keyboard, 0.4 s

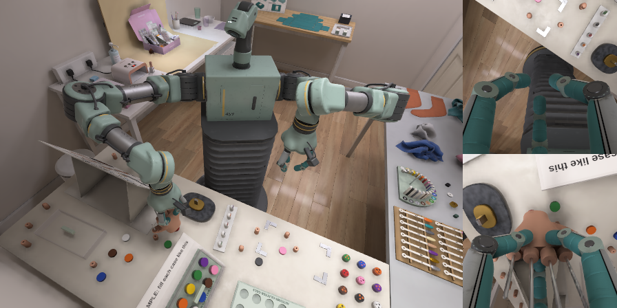R -161 679 356, -1 100 0, -92 -1 -40, 26, tips 0 -19 145, 14 9 145, -24 13 146. L 206 521 449, 0 100 0, -78 0 -62, 28, tips 0 22 147, 19 -11 147, -19 -11 147. Base. Camera 844, 4 73 68, 100 -6 0

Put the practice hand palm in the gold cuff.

R> d19 r7 w34 q34 x16 index 1 -5 -1 middle -1 2 1
